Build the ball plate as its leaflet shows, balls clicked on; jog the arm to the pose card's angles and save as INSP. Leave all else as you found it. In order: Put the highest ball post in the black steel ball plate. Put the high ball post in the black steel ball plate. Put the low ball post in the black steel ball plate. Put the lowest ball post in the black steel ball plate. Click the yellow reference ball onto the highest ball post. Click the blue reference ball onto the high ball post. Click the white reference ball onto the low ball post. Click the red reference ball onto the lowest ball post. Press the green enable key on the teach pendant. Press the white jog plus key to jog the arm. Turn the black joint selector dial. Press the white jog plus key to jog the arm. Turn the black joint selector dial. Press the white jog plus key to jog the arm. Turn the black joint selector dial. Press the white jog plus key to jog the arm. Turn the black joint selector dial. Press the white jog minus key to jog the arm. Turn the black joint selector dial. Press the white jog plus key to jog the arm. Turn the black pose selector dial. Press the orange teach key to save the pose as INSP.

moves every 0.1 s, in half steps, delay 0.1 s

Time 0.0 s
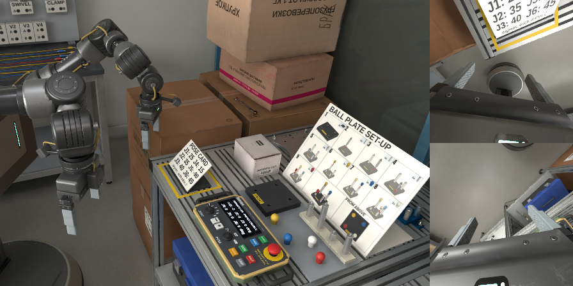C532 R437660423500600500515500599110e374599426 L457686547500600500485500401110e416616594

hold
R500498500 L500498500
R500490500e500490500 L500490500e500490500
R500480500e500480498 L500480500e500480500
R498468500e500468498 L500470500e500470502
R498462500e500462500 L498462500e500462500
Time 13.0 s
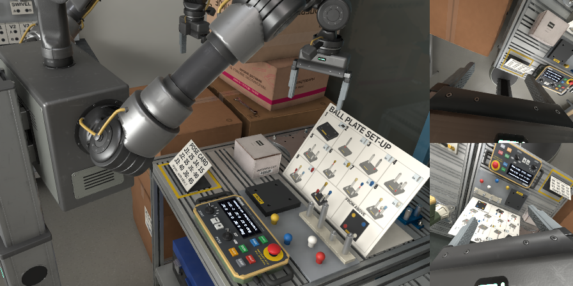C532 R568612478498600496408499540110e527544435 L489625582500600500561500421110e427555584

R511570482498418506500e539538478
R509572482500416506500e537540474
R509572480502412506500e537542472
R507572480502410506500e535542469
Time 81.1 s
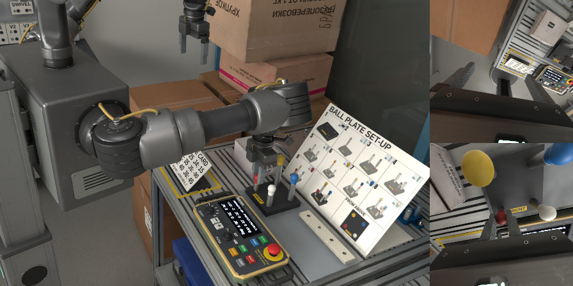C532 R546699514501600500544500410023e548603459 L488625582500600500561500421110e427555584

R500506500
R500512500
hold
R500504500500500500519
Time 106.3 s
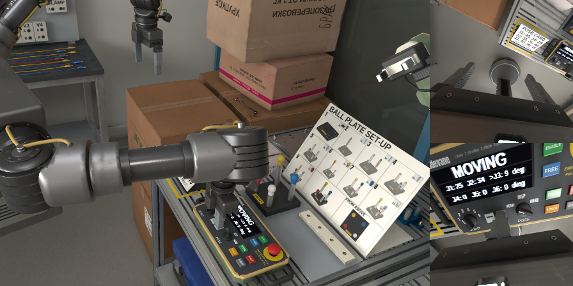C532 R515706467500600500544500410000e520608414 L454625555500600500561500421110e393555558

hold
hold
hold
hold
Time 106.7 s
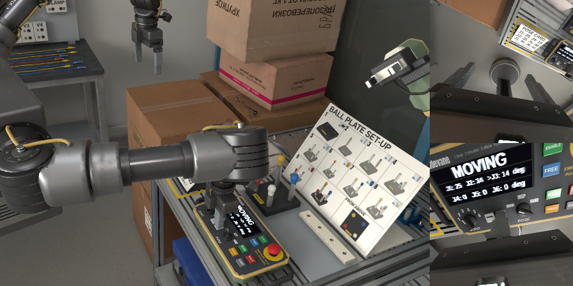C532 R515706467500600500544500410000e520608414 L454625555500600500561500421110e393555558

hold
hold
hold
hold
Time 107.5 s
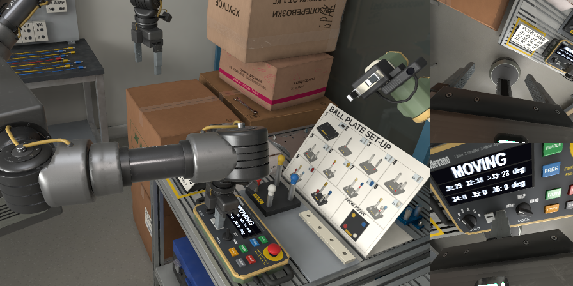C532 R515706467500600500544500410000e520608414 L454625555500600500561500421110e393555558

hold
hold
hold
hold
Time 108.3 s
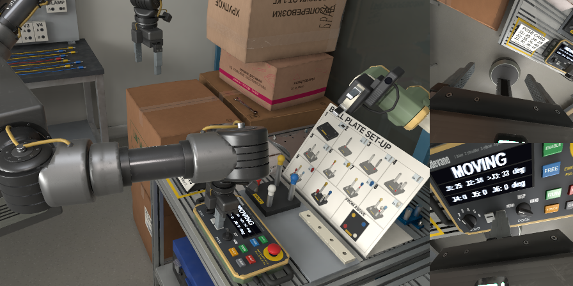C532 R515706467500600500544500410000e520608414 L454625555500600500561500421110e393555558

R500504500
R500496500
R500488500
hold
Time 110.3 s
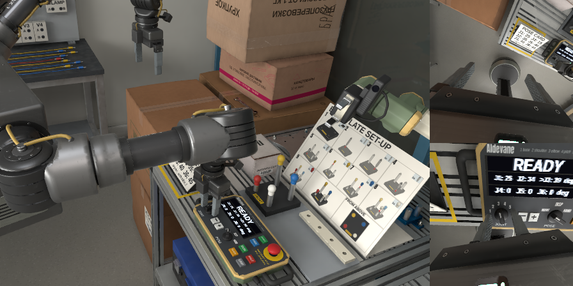C532 R508706484500600500566500425040e515607430 L455625555500600500561500421110e393555558

hold
R500498500500500500480
hold
hold
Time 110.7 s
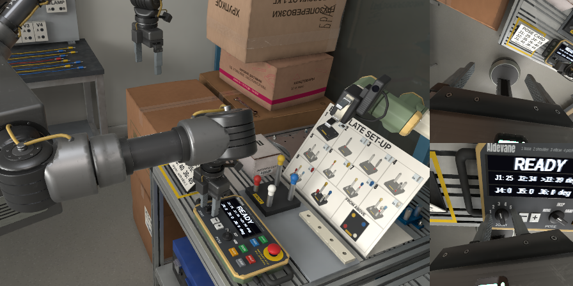C532 R508706484500600500566500425039e515607430 L455625555500600500561500421110e393555558

hold
R500500500
hold
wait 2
R500500500500530500500
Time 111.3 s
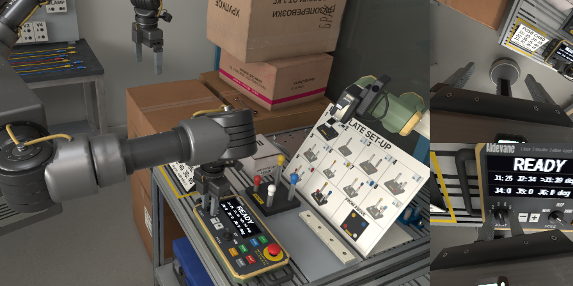C532 R508706484500600500566500425029e515607430 L455625555500600500561500421110e393555558

R500500500500558500500
R500500500500572500500
R500500500500568500500
R500500500500544500500
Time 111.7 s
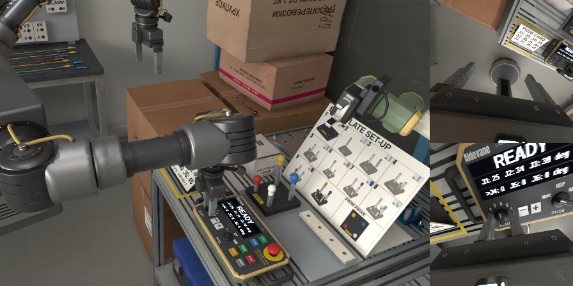C532 R508706484500600500532500405029e515609430 L455625555500600500561500421110e393555558

R500500500500518500515
R500500500500502500511
hold
hold
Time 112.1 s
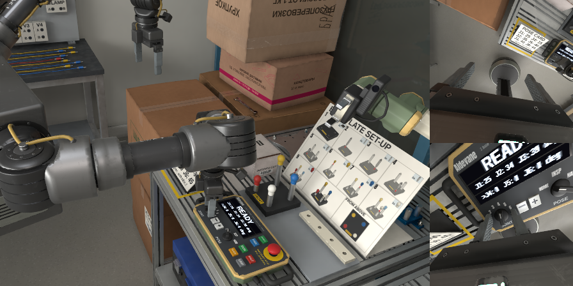C532 R508706484500600500519500402040e515611429 L455625555500600500561500421110e393555558

R498496500
R498474500
R502454494500498500500
R515460469500486500500
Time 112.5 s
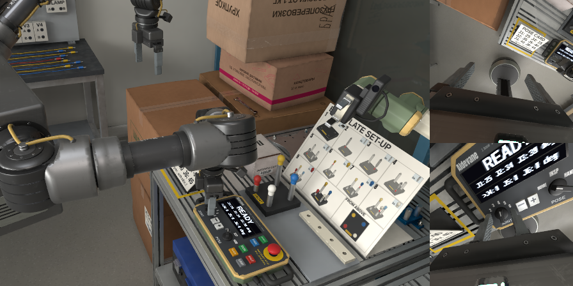C532 R508703484500600500519500402040e516610429 L455625556500600500561500421110e393555558

R526482439500472500460e518474443
R533500421500464500500
R533510423500466500500
R522522451500478500500
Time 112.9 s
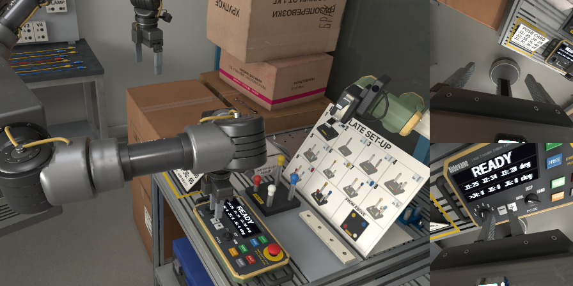C532 R514700471501600500538500407022e519604419 L455625555500600500561500421110e393555558

R507532482
R500524500
hold
hold
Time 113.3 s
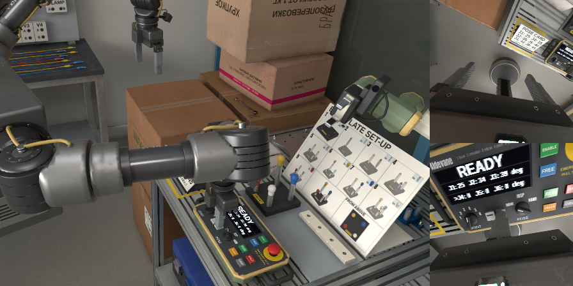C532 R515704467501600500544500410000e520607413 L455625555500600500561500421110e393555558

hold
hold
hold
R498506502
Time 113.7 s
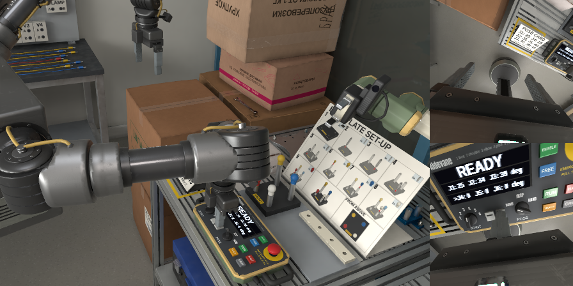C532 R515705467501600500544500410000e520607413 L455625555500600500561500421110e393555558

R498512500
R500512498
R502508500
hold
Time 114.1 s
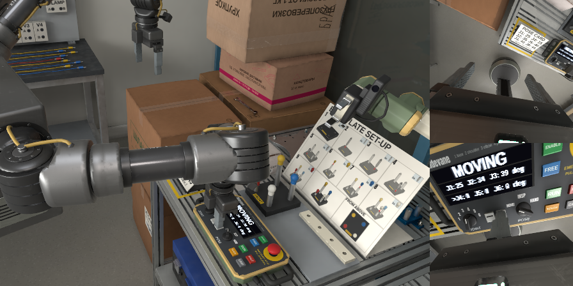C532 R515706467500600500544500410000e520608414 L455625555500600500561500421110e393555558

R500506500
hold
hold
hold
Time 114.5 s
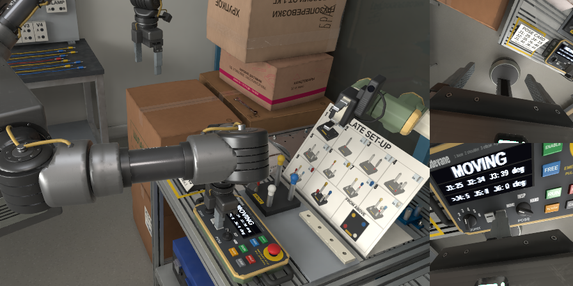C532 R515706467501600500544500410000e520608414 L454625555500600500561500421110e393555558

hold
hold
hold
R500504500
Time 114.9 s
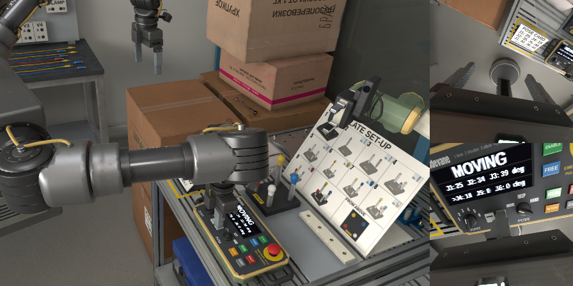C532 R515706467501600500544500410000e520608414 L454625555500600500561500421110e393555558

R500500500
R500494500
R500488500
hold
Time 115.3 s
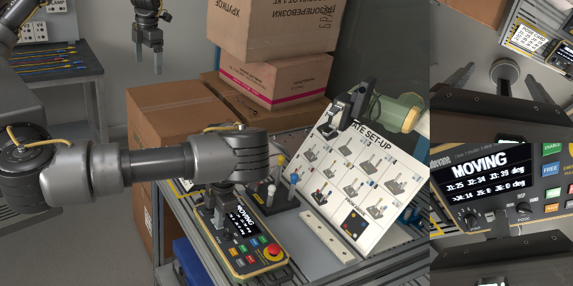C532 R515706467500600500544500410000e520608414 L455625556500600500561500421110e393555558

R500496500
hold
hold
R498480504500486500500
R493464514500470500540
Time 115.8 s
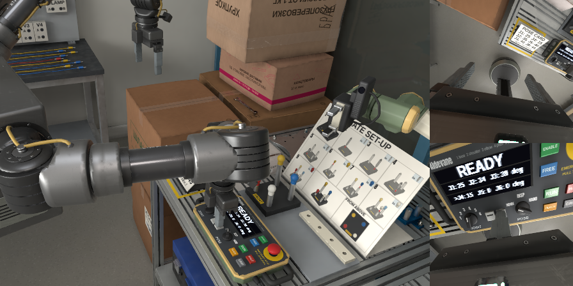C532 R515705467501600500544500410000e520607413 L455625555500600500561500421110e393555558

R485468535500462502500
R476486555498466502500
R469496571498478500500
R469502573e477498569
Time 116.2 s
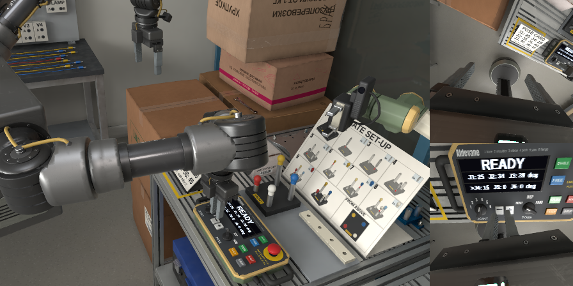C532 R513699474500600500563500422023e518604419 L454625555500600500561500421110e393555558

R478516547e482506549
R491530518
R500536500
R502528498502500500500
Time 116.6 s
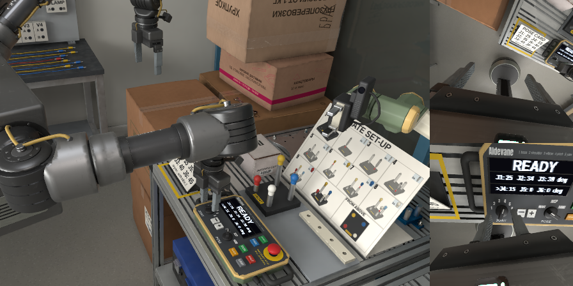C532 R508703484500600499566499425040e515605430 L454625556500600500561500421110e393555558

hold
R500504500
hold
R500500500500500500480
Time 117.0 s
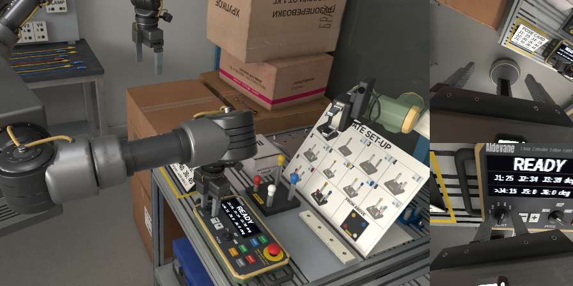C532 R508706484500600500566500425040e515608430 L455625555500600500561500421110e393555558

hold
hold
hold
hold
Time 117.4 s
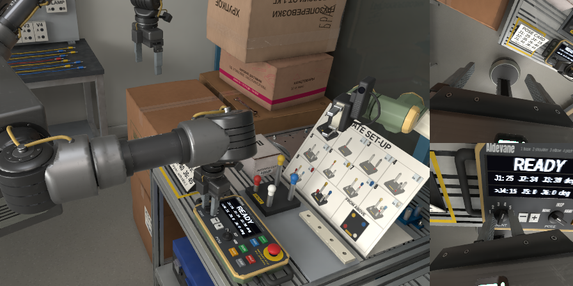C532 R508706484500600500566500425029e515608430 L455625555500600500561500421110e393555558

hold
R500500500500530500500
R500500500500558500500
R500500500500572500500
R500500500500568500500
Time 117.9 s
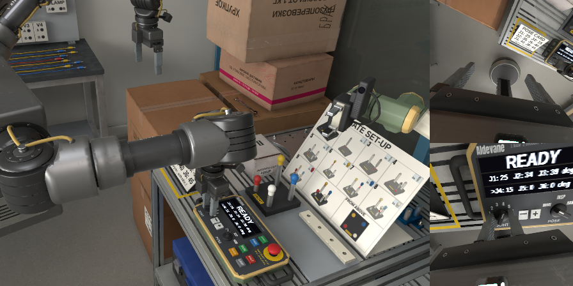C532 R508706484500600500550500413029e515609430 L455625555500600500561500421110e393555558

R500500500500544500500
R500500500500518500514
R500500500500502500511
hold
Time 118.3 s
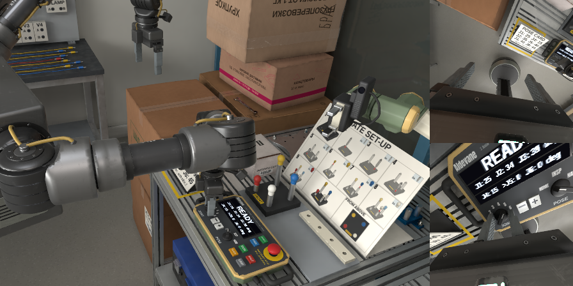C532 R508706484500600500519500402035e515612429 L455625555500600500561500421110e393555558

hold
R500496500
R500474500
R500454496500498500500
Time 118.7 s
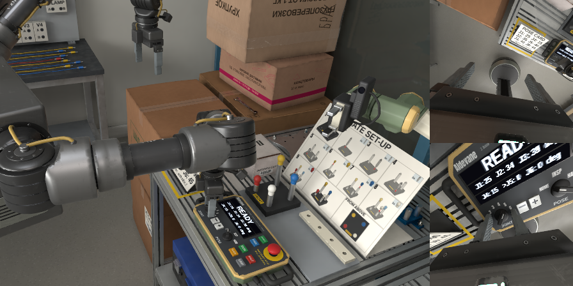C532 R508706484500600500519500402040e515611429 L455625555500600500561500421110e393555558

R507460478500486500500
R514482461500472500460
R522500449500466500500e516484453
R522510451500466500500
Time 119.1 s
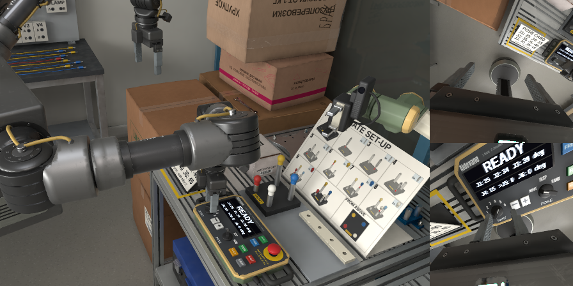C532 R509700481500600500526500403040e517607424 L454625556500600500561500421110e393555558

R513524467500478500500
R504530488
R500524500500498500500
hold
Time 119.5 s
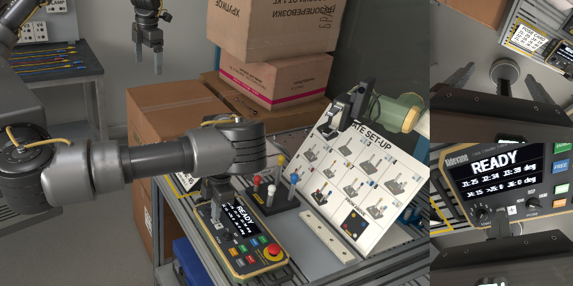C532 R513703473500600500544500410000e519607419 L455625555500600500561500421110e393555558

hold
hold
hold
hold
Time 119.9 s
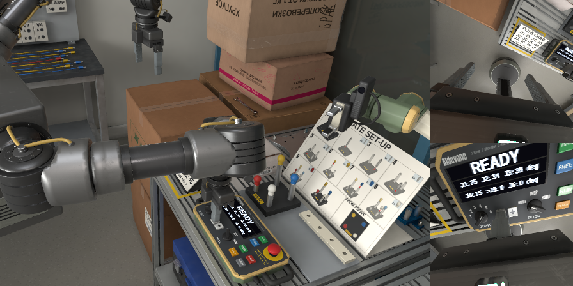C532 R513705473500600500544500410000e519608419 L455625555500600500561500421110e393555558

R500506500
R500510500
R498510500
R498506500
